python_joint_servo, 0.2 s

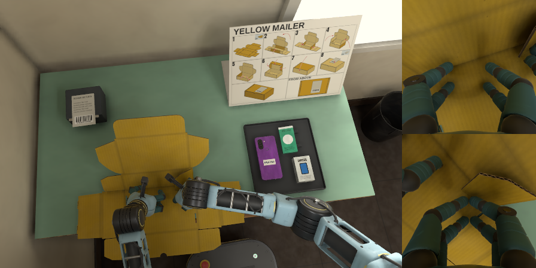R joints 41 -11 -71 73 29 -87 117, 395 156 29, 17 13 -98, 70 -71 3, 0, tips 19 -8 131, 19 8 130, -19 9 131, -19 -8 131. L joints -15 11 9 122 24 -85 67, 410 275 26, 39 -16 -91, -38 -93 0, 48, tips 19 32 131, 19 -32 131, -19 -33 131, -19 32 131. Torso joints 734. Base. Camera 236 149 1104, 31 -7 -95, -17 -99 1
right.servo_j([0.719, -0.193, -1.246, 1.279, 0.503, -1.516, 2.047])
right.gripper.move(0.000)
right.move_thumb(0.019, -0.008, 0.131)
right.move_index(0.019, 0.008, 0.130)
right.move_middle(-0.019, 0.009, 0.131)
right.move_ring(-0.019, -0.008, 0.131)
left.servo_j([-0.261, 0.195, 0.164, 2.130, 0.415, -1.490, 1.169])
left.gripper.move(0.048)
left.move_thumb(0.019, 0.032, 0.131)
left.move_index(0.019, -0.032, 0.131)
left.move_middle(-0.019, -0.033, 0.131)
left.move_ring(-0.019, 0.032, 0.131)
torso.move(0.734)
base.move(0.000, 0.000, 0.000)

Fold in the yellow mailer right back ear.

right.servo_j([0.721, -0.189, -1.245, 1.282, 0.508, -1.517, 2.037])
right.gripper.move(0.005)
right.move_thumb(0.019, -0.015, 0.131)
right.move_index(0.019, 0.016, 0.131)
right.move_middle(-0.019, 0.016, 0.131)
right.move_ring(-0.019, -0.015, 0.131)
left.servo_j([-0.272, 0.189, 0.159, 2.106, 0.409, -1.454, 1.158])
left.move_thumb(0.019, 0.033, 0.131)
left.move_middle(-0.019, -0.028, 0.131)
left.move_ring(-0.019, 0.033, 0.133)
torso.move(0.733)
